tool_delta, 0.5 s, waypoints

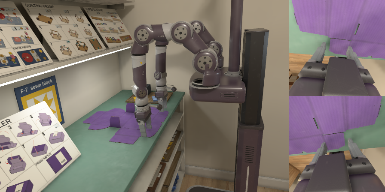R 85 532 1344, 3 100 -8, 35 7 93, 70. L -29 533 1049, 7 100 6, 36 -8 93, 70. Base. Camera 561, -2 31 95, 100 8 0

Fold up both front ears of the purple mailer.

R501499517500500500500 L500500517501500500500 B500500500
